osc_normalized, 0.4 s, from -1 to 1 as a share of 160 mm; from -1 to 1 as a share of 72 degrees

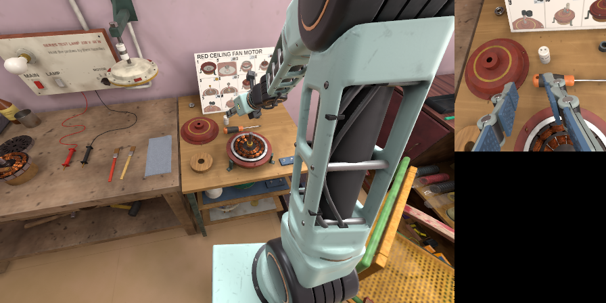R 579 81 192, 59 30 -75, 44 -90 -1, 37. Base. Camera -4 132 669, 62 -2 -78, -4 -100 0

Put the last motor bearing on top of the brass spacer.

[0.470, 0.376, -0.012, -0.008, -0.002, -0.039, 0.36, 0.000, 0.000, 0.000]
